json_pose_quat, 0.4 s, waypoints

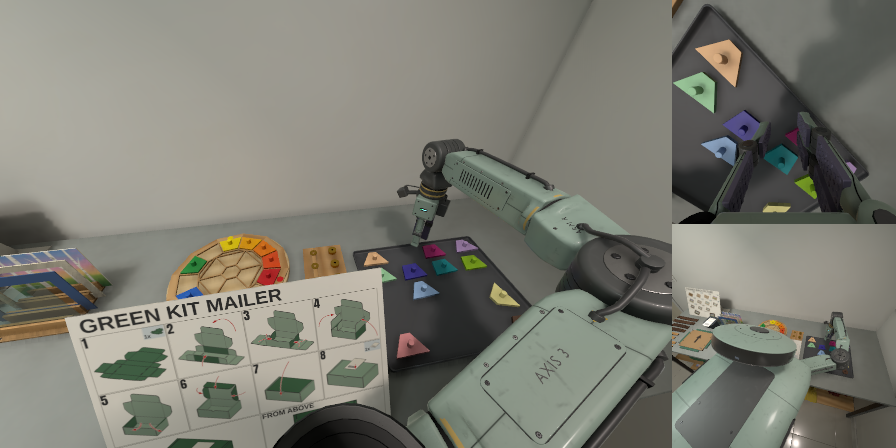R 772 -164 881, 0 0 -100, 89 -46 -1, 34. Base. Camera 240 11 1348, 76 10 -64, 12 -99 0
{"arm": {"position": [0.772, -0.164, 0.881], "rotation": [0.003, -0.853, -0.522, 0.001], "gripper": 0.034}, "base": [0.000, 0.000, 0.000]}

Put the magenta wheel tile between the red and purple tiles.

{"arm": {"position": [0.785, -0.224, 0.861], "rotation": [-0.001, -0.863, -0.505, -0.002]}}
